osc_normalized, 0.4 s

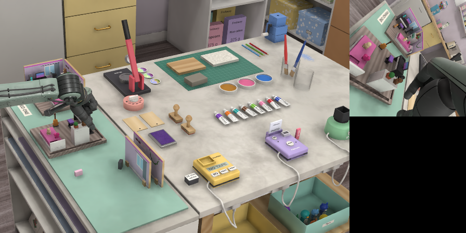R 557 101 902, 42 1 -91, 5 100 4, 13, tips 19 33 149, 21 78 150, 8 53 90, -13 49 80. Camera 251 -1519 1951, 30 79 -53, 95 -32 5

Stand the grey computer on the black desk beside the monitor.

[0.283, -0.403, -0.174, -0.067, -0.340, -0.547, 0.78, 0.000, 0.000, 0.000, 0.000, 0.000, 0.000, 0.000, 0.000, 0.000, 0.000, 0.000, 0.000]
